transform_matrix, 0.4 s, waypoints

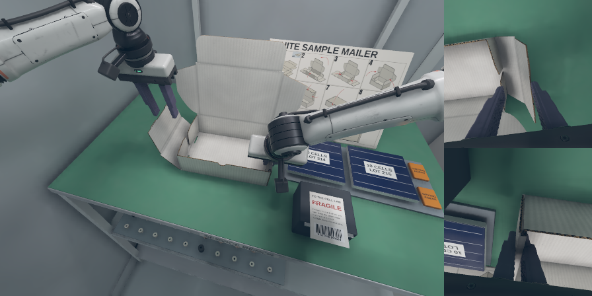R 523 -142 897, 47 -10 -88, 23 97 1, 9. L 603 161 1022, 17 -8 -98, 23 97 -4, 47. Base. Head 0 48. Camera 146 1 1372, 67 0 -74, 0 -100 0
right matrix: -0.853 0.226 0.471 0.523 0.202 0.974 -0.103 -0.142 -0.482 0.007 -0.876 0.897; gripper: 0.009
left matrix: -0.959 0.225 0.169 0.603 0.215 0.974 -0.078 0.161 -0.182 -0.038 -0.983 1.022; gripper: 0.047
base: 0.000 0.000 0.000
head: -0.001 0.836

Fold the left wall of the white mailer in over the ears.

right matrix: -0.857 0.234 0.459 0.523 0.209 0.972 -0.107 -0.145 -0.471 0.004 -0.882 0.885; gripper: 0.006
left matrix: -0.965 0.223 0.136 0.628 0.198 0.964 -0.177 0.254 -0.171 -0.144 -0.975 1.001
